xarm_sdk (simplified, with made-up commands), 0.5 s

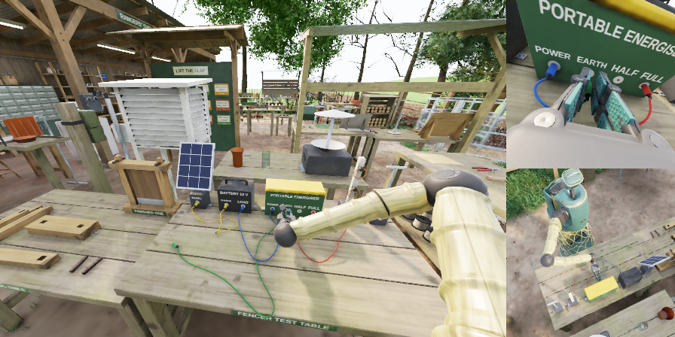R 768 -291 72, 86 -36 -37, -38 -92 0, 13. Head -10 26. Camera 141 -15 655, 89 -15 -44, -17 -99 0
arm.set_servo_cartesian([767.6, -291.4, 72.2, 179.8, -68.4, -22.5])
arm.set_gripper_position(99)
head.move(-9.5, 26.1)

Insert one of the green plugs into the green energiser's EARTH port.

arm.set_servo_cartesian([773.6, -293.0, 72.8, 179.9, -68.4, -23.0])
arm.set_gripper_position(0)
head.move(-9.4, 26.1)
